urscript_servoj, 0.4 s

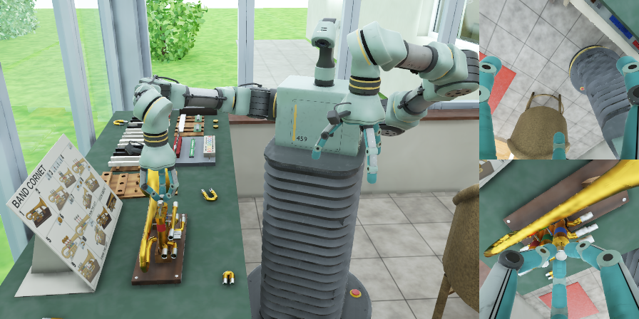R joints 107 48 -97 85 -120 120 33, 537 -324 187, 0 0 -100, -81 59 0, 13, tips 0 -12 147, 14 9 147, -12 8 147. L joints 129 24 -104 73 -104 129 -88, 517 152 361, 0 0 -100, 0 -100 0, 142, tips 0 82 147, 71 -41 147, -71 -41 147. Torso joints 264. Base. Camera 1351 197 735, -85 -31 -43, -35 94 0
servoj([1.8752, 0.8370, -1.6861, 1.4917, -2.0905, 2.0905, 0.5739]) # right
rq_move(232) # right
set_thumb([0.000, -0.012, 0.147]) # right
set_index([0.014, 0.009, 0.147]) # right
set_middle([-0.012, 0.008, 0.147]) # right
servoj([2.2462, 0.4126, -1.8085, 1.2657, -1.8139, 2.2599, -1.5398]) # left
rq_move(0) # left
set_thumb([0.000, 0.082, 0.147]) # left
set_index([0.071, -0.041, 0.147]) # left
set_middle([-0.071, -0.041, 0.147]) # left
set_torso([0.264])
set_base([0.000, 0.000, 0.0000])

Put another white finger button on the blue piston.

rq_move(219) # right
set_thumb([0.000, -0.016, 0.147]) # right
set_index([0.017, 0.011, 0.147]) # right
set_middle([-0.016, 0.010, 0.147]) # right
set_base([0.000, 0.000, 0.0005])
